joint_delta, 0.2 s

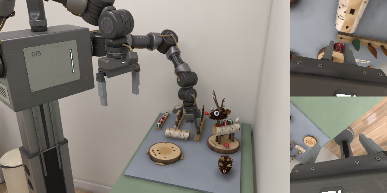R joints 142 -11 -137 83 -34 57 -169, 527 5 1352, 0 0 -100, 0 -100 0, 110. L joints 76 80 -121 95 -34 -15 126, 385 615 928, 23 11 -97, -42 91 0, 28. Torso joints 922. Base. Camera 1122 -469 1662, -66 64 -38, 70 71 -2

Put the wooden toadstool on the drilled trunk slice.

R499500499499500500499500 L529509522577442478455495
